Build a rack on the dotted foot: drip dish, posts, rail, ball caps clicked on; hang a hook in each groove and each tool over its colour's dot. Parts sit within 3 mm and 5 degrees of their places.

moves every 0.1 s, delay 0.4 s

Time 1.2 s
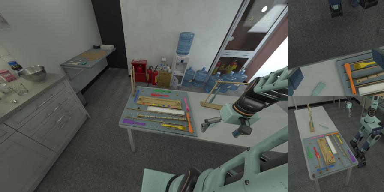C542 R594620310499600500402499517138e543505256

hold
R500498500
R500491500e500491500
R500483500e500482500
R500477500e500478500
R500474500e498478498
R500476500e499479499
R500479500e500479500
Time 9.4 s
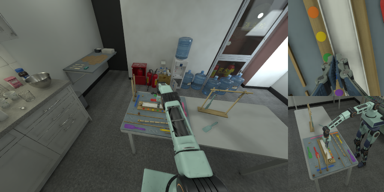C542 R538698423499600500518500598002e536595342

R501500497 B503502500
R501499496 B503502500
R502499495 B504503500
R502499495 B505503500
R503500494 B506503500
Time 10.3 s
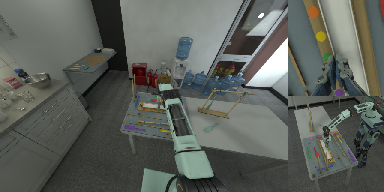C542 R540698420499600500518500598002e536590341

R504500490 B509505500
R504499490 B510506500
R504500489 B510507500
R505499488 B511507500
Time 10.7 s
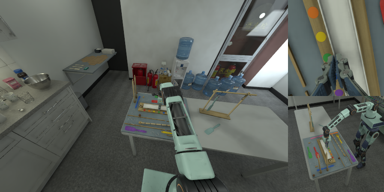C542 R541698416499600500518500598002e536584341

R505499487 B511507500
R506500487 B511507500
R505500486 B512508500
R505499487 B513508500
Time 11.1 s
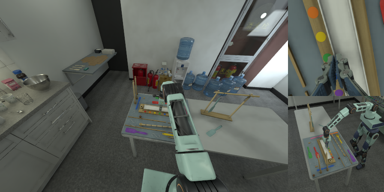C542 R543698412499600500518500598002e536579340

R505500486 B513508500
R506500485 B513508500
R506499485 B513508500
R506499485 B514509500
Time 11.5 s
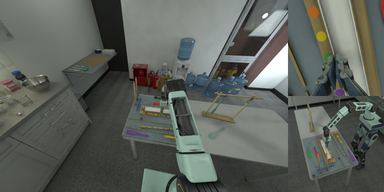C542 R545698406499600500518500598002e537573338

R506500484 B514509500
R506500485 B514509500
R507500484 B514509500
R507499484 B514509500
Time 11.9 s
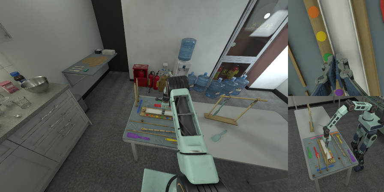C542 R548698399499600500518500598002e538568337

R507500484 B514509500
R506500484 B514509500
R506500484 B515510499
R506500484 B515510499
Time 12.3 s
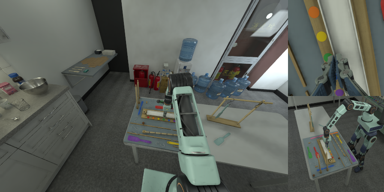C542 R551698392499600500518500598002e539563335

R506499485 B514509500
R506499484 B514509500
R506499484 B514509500
R506500485 B514509500
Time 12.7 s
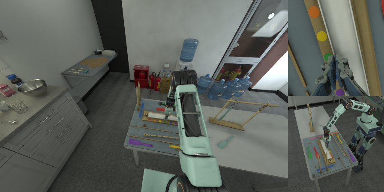C542 R554698384500600500518500598002e542558334

R506500485499500500500 B513508500
R506500486 B513508500
R506499486e509494496 B513508500
R505500486 B512508500
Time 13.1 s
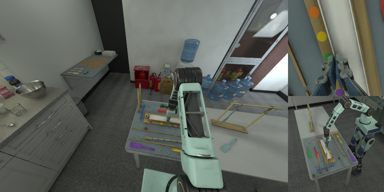C542 R556698378499600500518500598002e544555331

R506500487 B512508500
R505499487 B512507500
R505499488 B511507500
R505500488 B510507500
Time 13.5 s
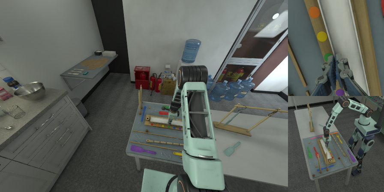C542 R559698372500600500518500598002e547552330

R504500489 B510506500
R504500490 B510506500
R504500491 B509506500
R504499491 B508505500
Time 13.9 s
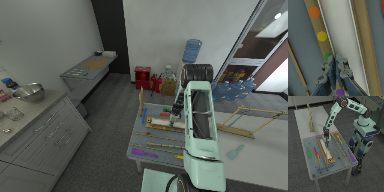C542 R561698366500600499518501598002e549550328

R503499491 B507505500
R503500492 B507504500
R502500493 B506504500
R503500494 B505504500
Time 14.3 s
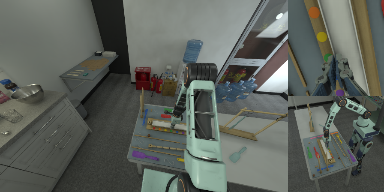C542 R563698362500600499518501598002e551549327

R502500495 B505503500
R501500496 B504502500
R502500497 B503502500
R502499497 B503502500
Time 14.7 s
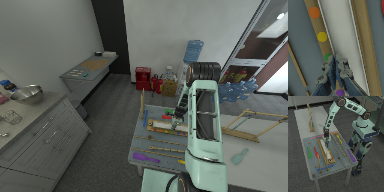C542 R564698359500600499518501598002e552547327

R500499498
R500500499
hold
hold
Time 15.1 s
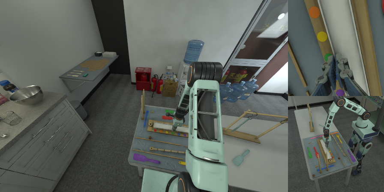C542 R565698357500600499518501598002e553547326

hold
R500504502501500500500
R500507504502500500500
R500508503502499500500
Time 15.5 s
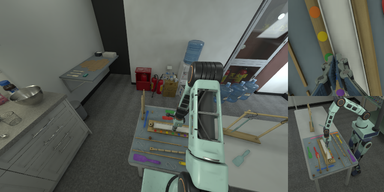C542 R565698357500600499518501598002e554547327

R500507501
R500504500
hold
R500501500
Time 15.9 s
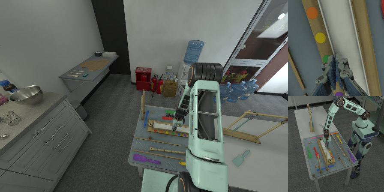C542 R565700358500600501518499598002e554548327

hold
R500501500500500500510
R500501500500500500509
hold
hold
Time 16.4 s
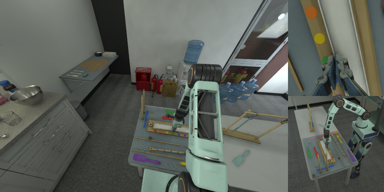C542 R565701358500600502517499599002e555549328

R500498500
R500487500
R498473501500499500519
R492461504500493500500
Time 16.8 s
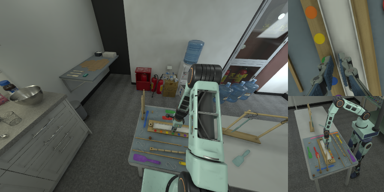C542 R565701358500600502517499599015e555550328

R486454507499486500500
R480450511499482500500
R477448512500480500500
R475447513500478500500
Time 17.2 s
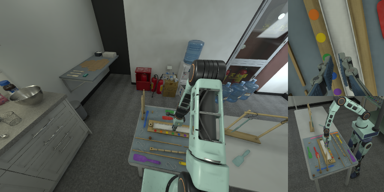C542 R564693358500600502515498599019e554545325

R475448512499478499500
R476447513499478499500
R476448513499478500500
R476448513499478500500
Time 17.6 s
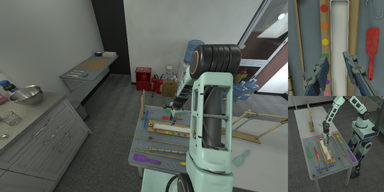C542 R556671363499600502487498599034e547531314

R475448514499478500500
R473449514500478500500
R471451515500477500500
R465458519499476500500
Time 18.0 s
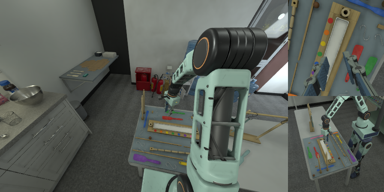C542 R545648368500600501455499589034e542521303

R457469523499475500500
R451483526499475500500
R448494527499477501500
R448501527500478501500
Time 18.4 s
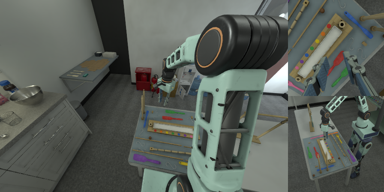C542 R533625374500600501427499568034e539516296

R452503525501480500500
R462503519501485500500
R476502513500490501500e494514515
R489501506500495501500e500507508
